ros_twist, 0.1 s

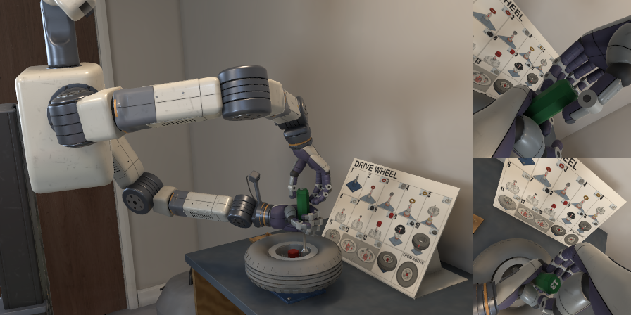R 595 -92 1106, -34 -2 -94, 94 4 -34, 39, tips 15 19 124, 21 73 125, 4 74 125, -13 74 121, -28 77 109. L 609 -150 1053, 23 -97 -3, -97 -23 6, 0, tips 10 -18 120, 19 -31 83, 6 -33 82, -9 -30 78, -18 -33 71. Base. Camera 85 -1429 1562, 24 94 -24, 96 -26 -6

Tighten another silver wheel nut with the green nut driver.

right_twist: {linear: {x: 0.000, y: 0.000, z: 0.000}, angular: {x: -0.01, y: 0.01, z: 2.10}}
right_gripper: {position: 0.040}
right_thumb: {thumb_x: 0.000, thumb_y: 0.000, thumb_z: 0.000}
right_index: {index_x: 0.000, index_y: 0.000, index_z: 0.000}
right_middle: {middle_x: 0.000, middle_y: 0.000, middle_z: 0.000}
right_ring: {ring_x: 0.000, ring_y: 0.000, ring_z: 0.000}
right_little: {little_x: 0.000, little_y: 0.000, little_z: 0.000}
left_twist: {linear: {x: 0.000, y: 0.000, z: 0.000}, angular: {x: 0.00, y: 0.00, z: 0.00}}
left_gripper: {position: 0.000}
left_thumb: {thumb_x: 0.000, thumb_y: 0.000, thumb_z: 0.000}
left_index: {index_x: 0.000, index_y: 0.000, index_z: 0.000}
left_middle: {middle_x: 0.000, middle_y: 0.000, middle_z: 0.000}
left_ring: {ring_x: 0.000, ring_y: 0.000, ring_z: 0.000}
left_little: {little_x: 0.000, little_y: 0.000, little_z: 0.000}
cmd_vel: {linear: {x: 0.000, y: 0.000}, angular: {z: 0.00}}
